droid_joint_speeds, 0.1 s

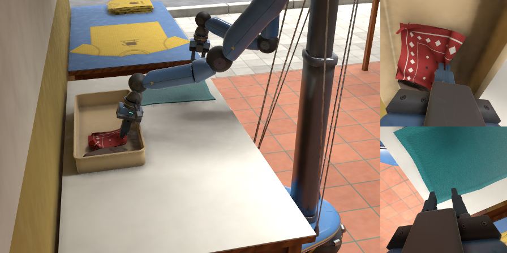R joints 23 -9 120 4 -103 -112, 378 -330 122, 15 0 -99, 99 0 15, 36. L joints -4 31 48 -6 -60 -72, 677 197 32, 33 7 -94, -92 -20 -34, 2. Torso joints 765. Base. Camera 390 1801 909, 1 -88 -47, -100 0 -2

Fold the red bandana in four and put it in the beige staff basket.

[0.00, 0.00, 0.00, 0.00, 0.00, 0.00, 0.62, 0.00, 0.03, -0.06, 0.02, 0.01, 0.00, 0.98, 0.000, 0.000, 0.000, 0.00]
